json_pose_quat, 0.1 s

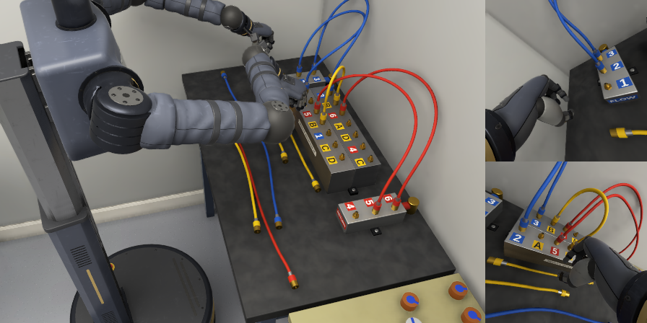R 592 23 986, 7 0 -100, 91 -42 6, 10, tips 15 29 125, 16 65 125, 6 43 75, -10 40 66, -21 39 59. L 660 358 967, 15 11 -98, -97 -16 -17, 9, tips 15 -30 124, 15 -65 126, 6 -43 74, -10 -40 66, -21 -39 60. Base. Camera 8 -914 1888, 28 63 -72, 91 -41 0
{"right": {"position": [0.592, 0.023, 0.986], "rotation": [0.017, 0.843, 0.538, 0.028], "gripper": 0.010, "thumb": [0.015, 0.029, 0.125], "index": [0.016, 0.065, 0.125], "middle": [0.006, 0.043, 0.075], "ring": [-0.010, 0.040, 0.066], "little": [-0.021, 0.039, 0.059]}, "left": {"position": [0.660, 0.358, 0.967], "rotation": [0.091, -0.762, 0.641, -0.022], "gripper": 0.009, "thumb": [0.015, -0.030, 0.124], "index": [0.015, -0.065, 0.126], "middle": [0.006, -0.043, 0.074], "ring": [-0.010, -0.040, 0.066], "little": [-0.021, -0.039, 0.060]}, "base": [0.000, 0.000, 0.000]}

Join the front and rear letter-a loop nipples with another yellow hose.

{"right": {"position": [0.583, 0.014, 0.983], "rotation": [0.050, 0.835, 0.547, -0.027], "thumb": [0.015, 0.030, 0.124], "index": [0.015, 0.065, 0.125]}, "left": {"position": [0.653, 0.367, 0.967], "rotation": [0.126, -0.739, 0.661, 0.028], "thumb": [0.015, -0.029, 0.124], "index": [0.015, -0.064, 0.126], "little": [-0.021, -0.039, 0.059]}}
